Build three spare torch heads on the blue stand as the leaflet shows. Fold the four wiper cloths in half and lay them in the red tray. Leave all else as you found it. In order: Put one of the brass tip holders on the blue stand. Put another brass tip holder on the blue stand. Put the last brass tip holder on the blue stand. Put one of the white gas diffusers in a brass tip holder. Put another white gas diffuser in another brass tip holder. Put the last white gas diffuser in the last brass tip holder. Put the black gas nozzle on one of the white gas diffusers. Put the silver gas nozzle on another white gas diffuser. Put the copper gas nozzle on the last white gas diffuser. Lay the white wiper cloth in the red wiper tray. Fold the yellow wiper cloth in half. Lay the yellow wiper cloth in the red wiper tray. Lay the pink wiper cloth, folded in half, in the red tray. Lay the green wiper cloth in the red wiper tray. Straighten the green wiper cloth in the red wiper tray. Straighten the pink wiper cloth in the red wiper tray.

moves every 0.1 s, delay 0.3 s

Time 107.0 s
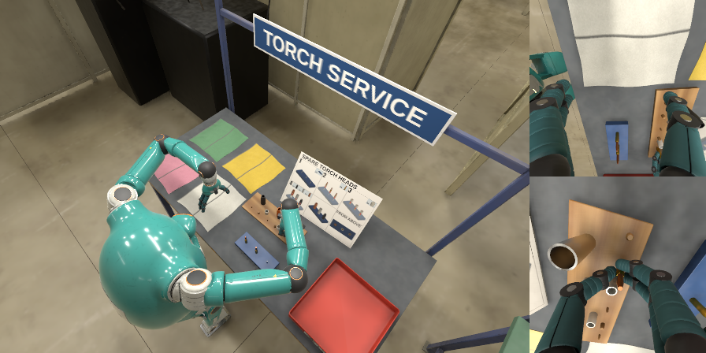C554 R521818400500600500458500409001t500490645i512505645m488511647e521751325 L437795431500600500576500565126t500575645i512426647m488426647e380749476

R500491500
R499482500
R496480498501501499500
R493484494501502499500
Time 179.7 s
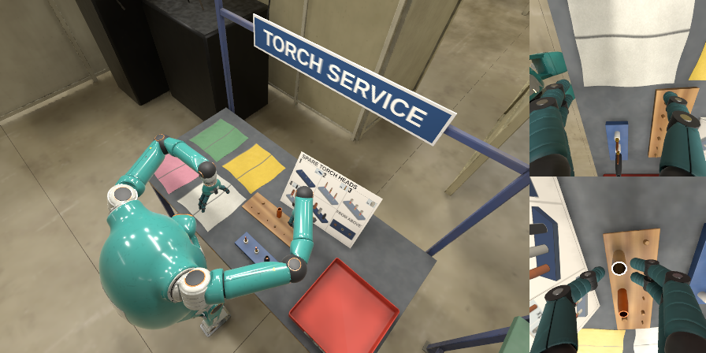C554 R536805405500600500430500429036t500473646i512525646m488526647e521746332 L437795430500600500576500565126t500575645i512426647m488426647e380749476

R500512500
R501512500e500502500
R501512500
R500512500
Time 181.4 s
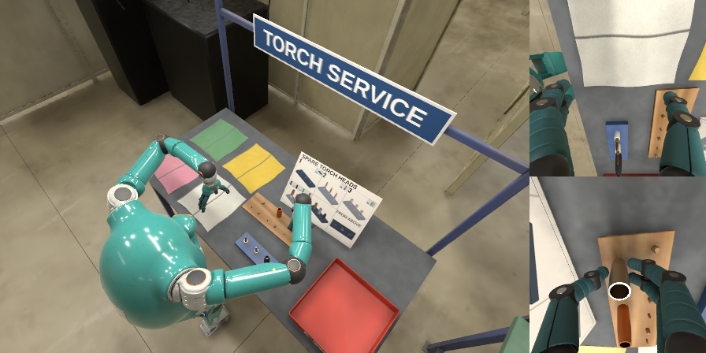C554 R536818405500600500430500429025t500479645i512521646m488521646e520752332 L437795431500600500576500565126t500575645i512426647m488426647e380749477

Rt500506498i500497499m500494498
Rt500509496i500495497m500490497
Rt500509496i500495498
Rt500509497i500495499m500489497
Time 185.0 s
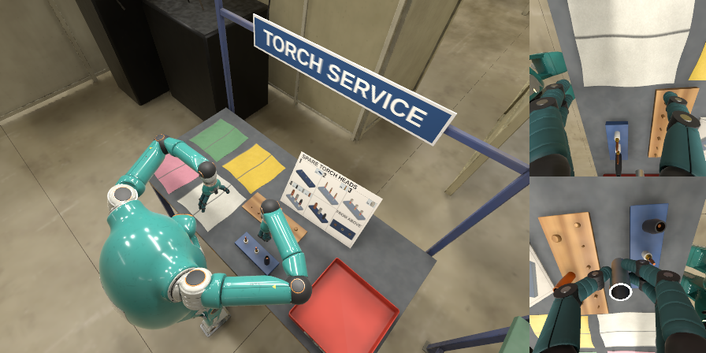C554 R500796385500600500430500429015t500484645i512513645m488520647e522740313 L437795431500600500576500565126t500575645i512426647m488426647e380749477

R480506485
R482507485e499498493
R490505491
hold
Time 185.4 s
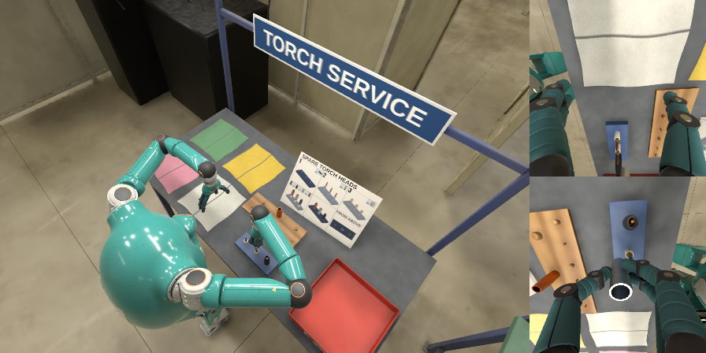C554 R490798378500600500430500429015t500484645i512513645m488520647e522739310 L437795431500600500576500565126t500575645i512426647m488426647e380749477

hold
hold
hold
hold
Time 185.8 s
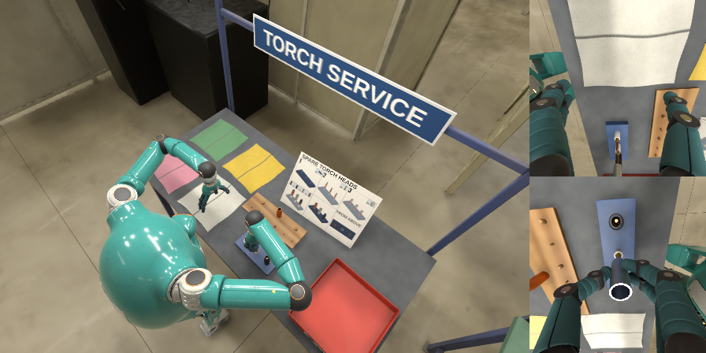C554 R487799375500600500430500429015t500484645i512513645m488520647e522739309 L437795430500600500576500565126t500575645i512426647m488426647e380749476

R500502500
R501505500
R501508500
R500510500
R500511500
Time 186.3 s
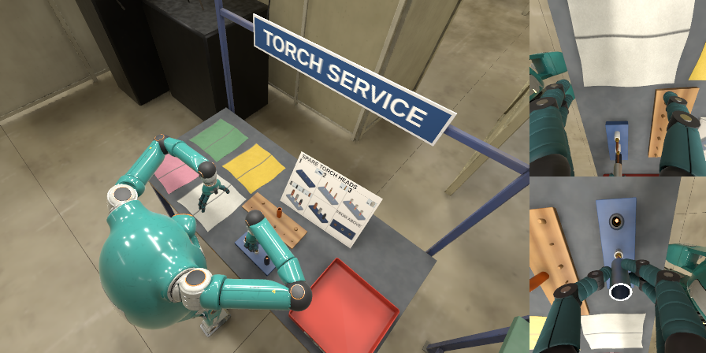C554 R487800375500600500430500429015t500484645i512513645m488520647e522739309 L437795431500600500576500565126t500575645i512426647m488426647e380749476

R500512500
R500511500
R500509500
R500507500
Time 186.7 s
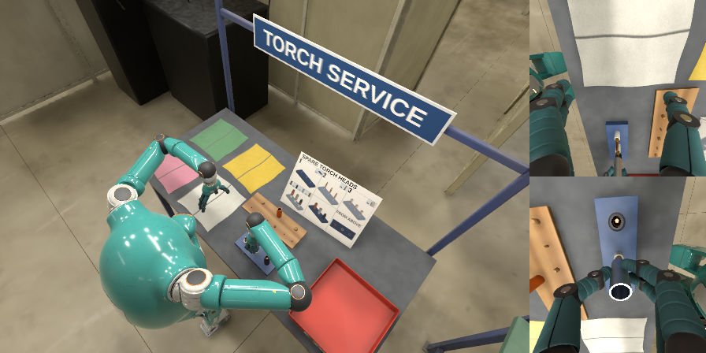C554 R487805375500600500430500429015t500484645i512513645m488520647e522742309 L437795431500600500576500565126t500575645i512426647m488426647e380749476

R500505500
hold
hold
hold
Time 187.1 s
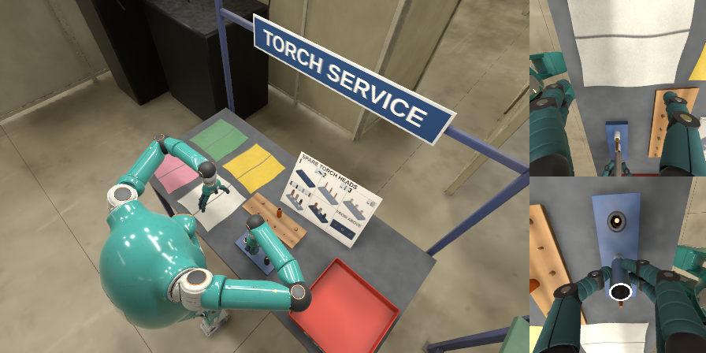C554 R487808375500600500430500429015t500484645i512513645m488520647e522744309 L437795431500600500576500565126t500575645i512426647m488426647e380749476

R500501500
R500503500
R500504499
R501503500
R501503500
R500503500
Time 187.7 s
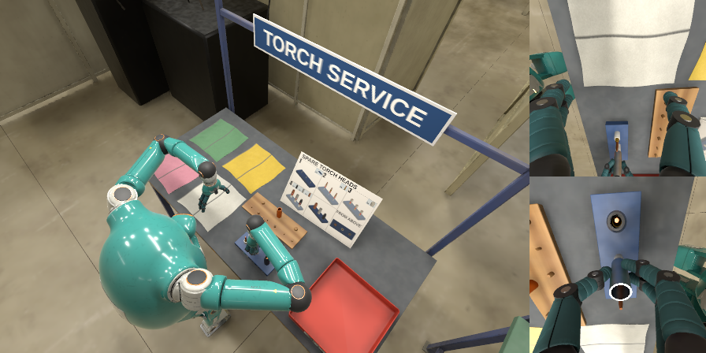C554 R487809375500600500430500429015t500484645i512513645m488520647e522744309 L437795431500600500576500565126t500575645i512426647m488426647e380749476

R499504500
R500504500
hold
hold
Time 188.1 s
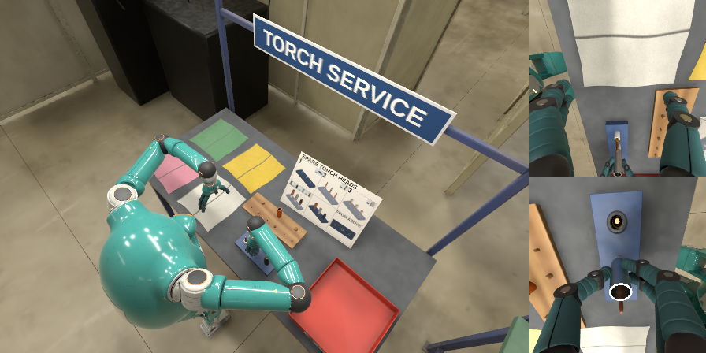C554 R487810375500600500430500429015t500484645i512513645m488520647e522745309 L437795431500600500576500565126t500575645i512426647m488426647e380749476

hold
R500503500
R500506500
R499507500
R499506500
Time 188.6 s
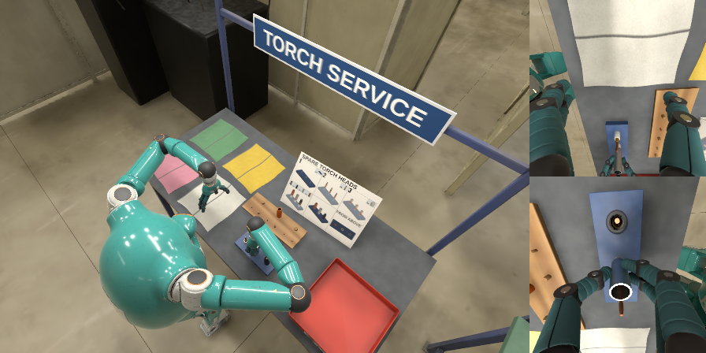C554 R487812375500600500430500429015t500484645i512513645m488520647e522746309 L437795431500600500576500565126t500575645i512426647m488426647e380749476

R500506500
R500506500
R500506500
R500505500
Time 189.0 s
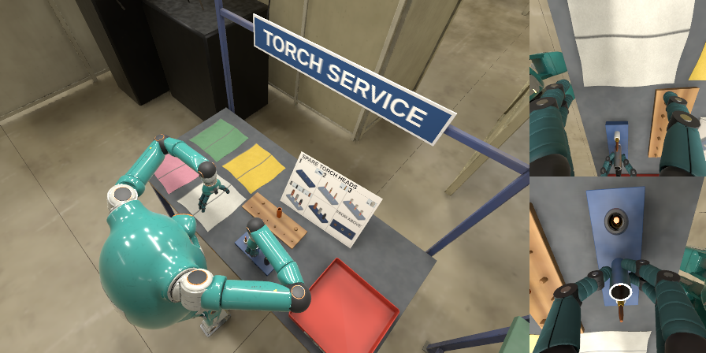C554 R487815375500600500430500429015t500484645i512513645m488520647e522748309 L437795431500600500576500565126t500575645i512426647m488426647e380749476

hold
hold
hold
hold
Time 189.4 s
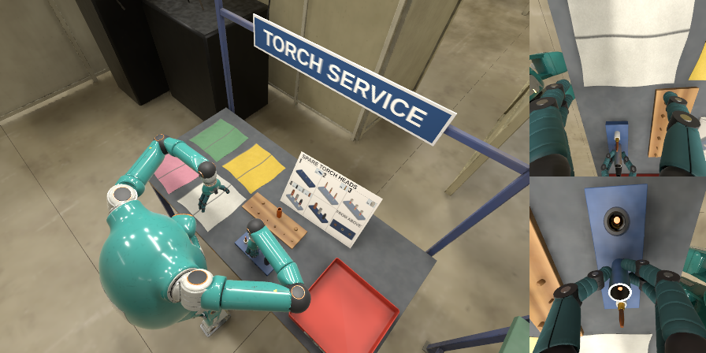C554 R487816375500600500430500429015t500484645i512512645m488519646e522749309 L437795430500600500576500565126t500575645i512426647m488426647e380749476

R500502500t500505498i500499500m500494498
R500501500t500501500i500500501m500499500
Rt500498500i500502500m500501500
Rt500497500i500503500m500502500
Rt500496500i500504500m500503500
Rt500492500i500509501m500507500
Ri500509501m500506500
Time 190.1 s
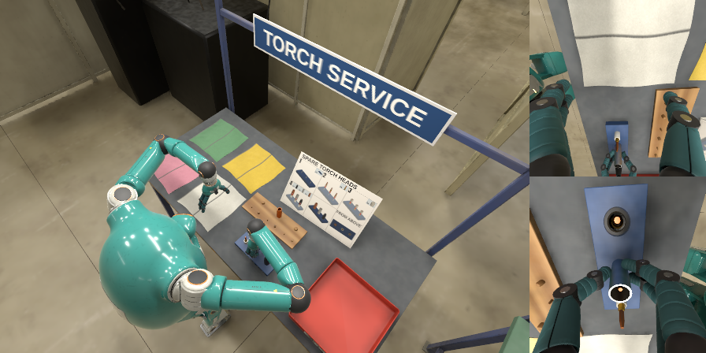C554 R487817375500600500430500429019t500482645i512514645m488521647e522749309 L437795430500600500576500565126t500575645i512426647m488426647e380749476

Ri500508501m500502500
hold
Rt500499500
Ri500502500
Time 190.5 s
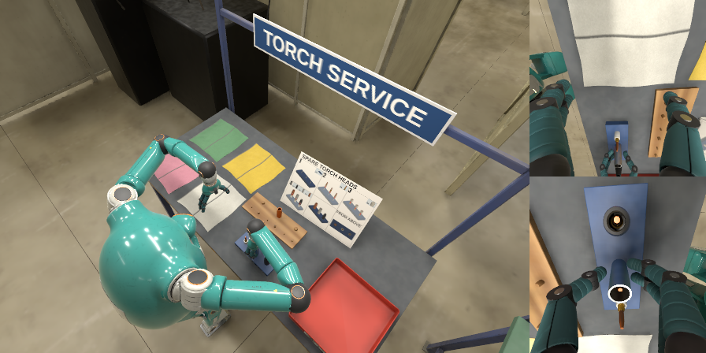C554 R487817375500600500430500429034t500474645i512523646m488527647e522749309 L437795431500600500576500565126t500575645i512426647m488426647e380749476

hold
R500498500
R500488500
R500477500
R499473500
R500474500
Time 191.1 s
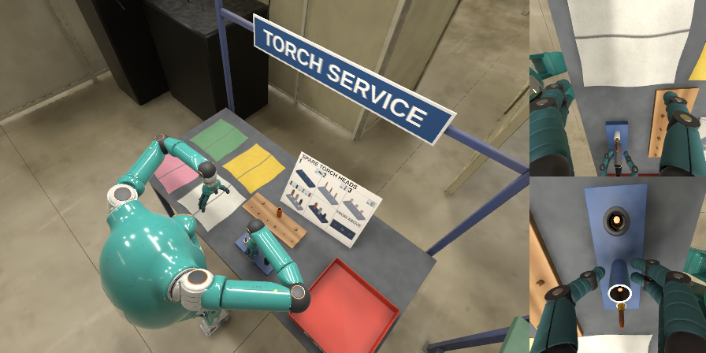C554 R487816375500600500430500429035t500473645i512526646m488526647e522748309 L437795431500600500576500565126t500575645i512426647m488426647e380749476

R503477504
R506480510
R509487516
R512494521
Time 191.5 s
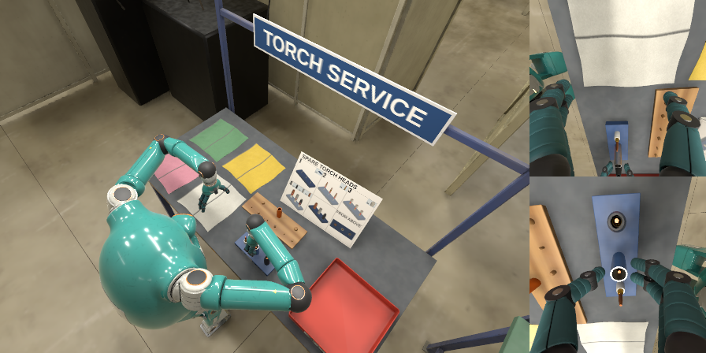C554 R487806375500600500430500429036t500473645i512526646m488526647e522743309 L437795431500600500576500565126t500575645i512426647m488426647e380749476

R514497523
R514498523
R514498523e500499517
R514499523e499499517
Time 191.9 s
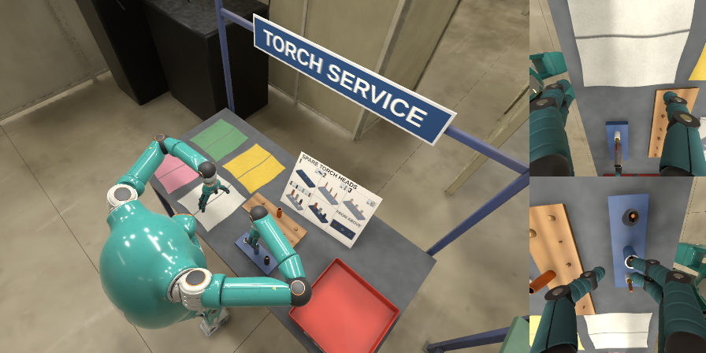C554 R491799382500600500430500429036t500473645i512526646m488526647e522741313 L437795431500600500576500565126t500575645i512426647m488426647e380749476

R514500524e499501518
R513500524
R513501523
R513499524
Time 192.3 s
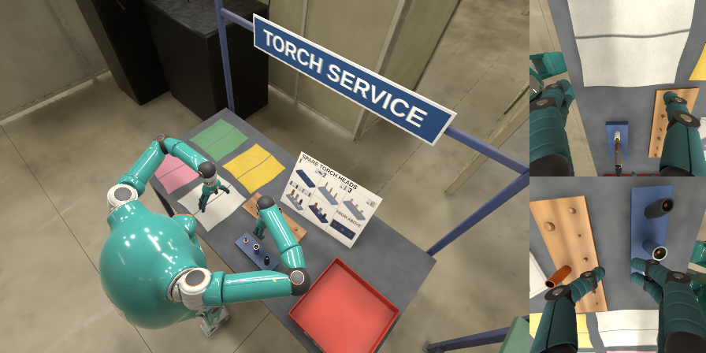C554 R498799392500600499430499429036t500473645i512526646m488526647e522741321 L437795430500600500576500565126t500575645i512426647m488426647e380749476

R513500524
R512502524
R512502524
R513501524
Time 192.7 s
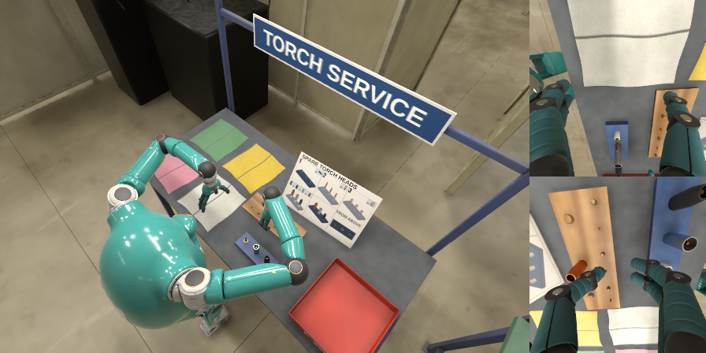C554 R504799404500600500430500429036t500473645i512526646m488526647e521743332 L437795431500600500576500565126t500575645i512426647m488426647e380749477

R513501523
R513503523
R513506523
R512507521
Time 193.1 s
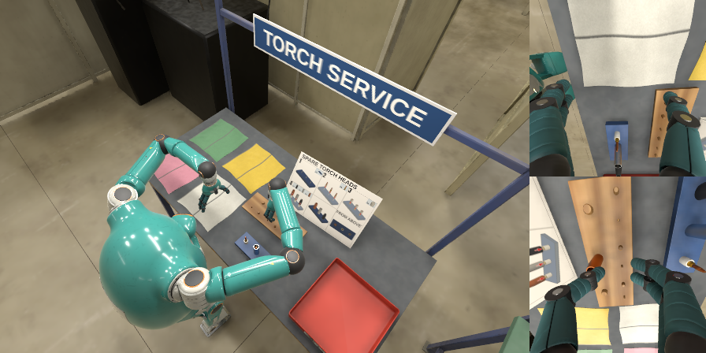C554 R510799415500600500430500429036t500473645i512526646m488526647e518744341 L437795431500600500576500565126t500575645i512426647m488426647e380749477

R507505512
hold
hold
hold
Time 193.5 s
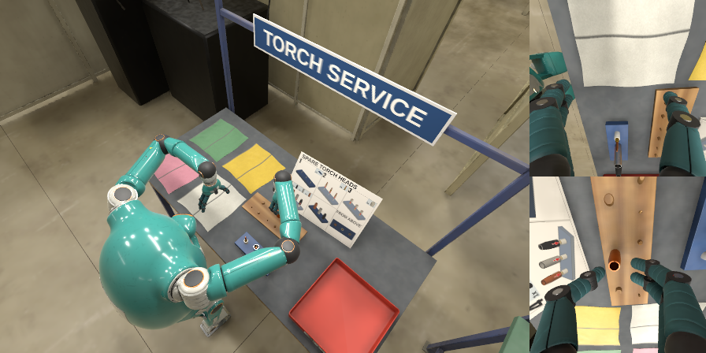C554 R515802424500600499430500429036t500473645i512526646m488526647e515745349 L437795431500600500576500565126t500575645i512426647m488426647e380749477

R500506500
R500512501
R500515501
R501514500
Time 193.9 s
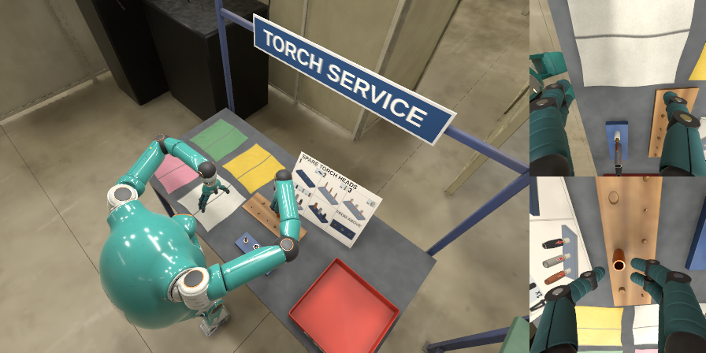C554 R515802424501600500430500429036t500473645i512526646m488526647e515745349 L437795430500600500576500565126t500575645i512426647m488426647e380749477

R500515499
R500515500
R500514500e499504500
R500513500e499503500
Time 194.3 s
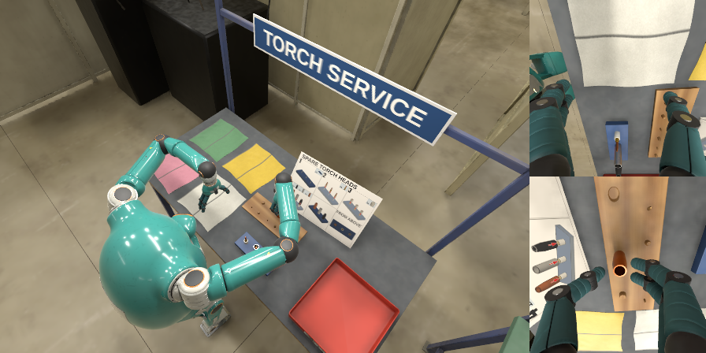C554 R516808424501600500430500429036t500473645i512526646m488526647e515748349 L437795431500600500576500565126t500575645i512426647m488426647e380749477

R500512500
R500512500
R500508500
R500505500
